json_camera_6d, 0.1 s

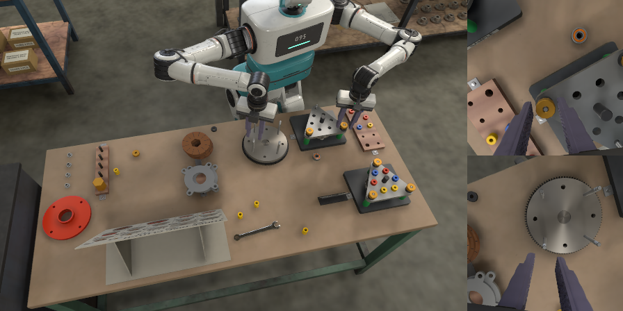R 77 -79 1233, 0 53 84, 95 26 -16, 33. L 444 -124 1329, 0 54 84, -98 -15 10, 37. Base. Camera 1157, 0 -54 -84
{"right": {"position": [0.077, -0.079, 1.233], "rotation": [0.302, -0.805, 0.510, 0.953, 0.255, -0.162], "gripper": 0.033}, "left": {"position": [0.444, -0.124, 1.329], "rotation": [-0.177, 0.827, -0.533, -0.984, -0.148, 0.097], "gripper": 0.037}, "base": [0.000, 0.000, 0.000]}

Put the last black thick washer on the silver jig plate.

{"right": {"position": [0.075, -0.079, 1.233], "rotation": [0.302, -0.805, 0.510, 0.953, 0.255, -0.163], "gripper": 0.036}, "left": {"position": [0.443, -0.125, 1.327], "rotation": [-0.177, 0.827, -0.533, -0.984, -0.148, 0.098], "gripper": 0.044}, "base": [0.000, 0.000, 0.000]}
